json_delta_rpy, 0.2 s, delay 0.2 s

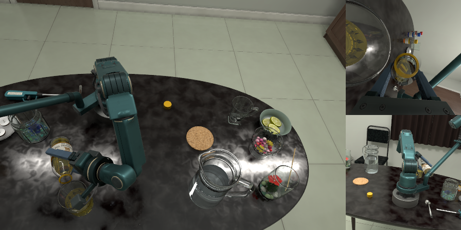R 103 -260 113, -85 -31 -44, -42 -12 90, 54. Camera 471 -282 724, -34 47 -81, 73 68 9

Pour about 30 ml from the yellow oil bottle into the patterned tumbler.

{"arm": {"position": {"x": -0.7, "y": 0.4, "z": 5.2}, "rotation": {"roll": 1.4, "pitch": 3.3, "yaw": 0.0}, "grip": 0.61}}
